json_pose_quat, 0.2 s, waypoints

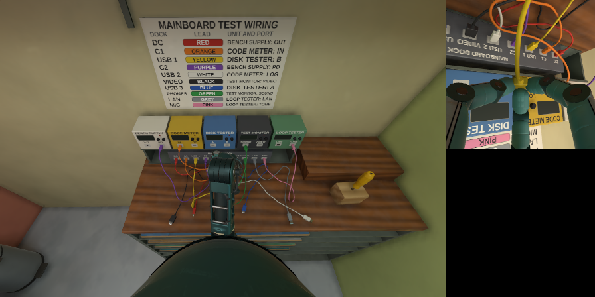R 515 33 177, 63 41 -66, -15 90 41, 5, tips 0 -16 151, 14 8 152, -1 1 146. Base. Head 0 50. Camera 107 0 748, 64 0 -77, 0 -100 0
{"arm": {"position": [0.515, 0.033, 0.177], "rotation": [0.344, 0.000, 0.911, 0.226], "gripper": 0.005, "thumb": [0.000, -0.016, 0.151], "index": [0.014, 0.008, 0.152], "middle": [-0.001, 0.001, 0.146]}, "base": [0.000, 0.000, 0.000], "head": [0.001, 0.873]}

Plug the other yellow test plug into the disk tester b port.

{"arm": {"position": [0.564, 0.006, 0.173], "rotation": [0.387, 0.126, 0.898, 0.166], "gripper": 0.000, "thumb": [0.000, -0.007, 0.147], "index": [0.003, 0.000, 0.145], "middle": [-0.002, 0.001, 0.146]}, "head": [0.000, 0.871]}
